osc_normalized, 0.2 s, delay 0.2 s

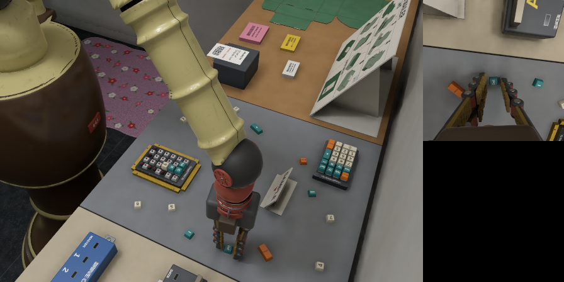R 641 -239 28, -1 1 -100, -100 2 1, 27. Base. Camera 708 -622 779, -18 65 -74, 96 27 0

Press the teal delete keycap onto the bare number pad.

[0.000, 0.000, 0.000, 0.000, 0.000, 0.000, 0.58, 0.000, 0.000, 0.000]
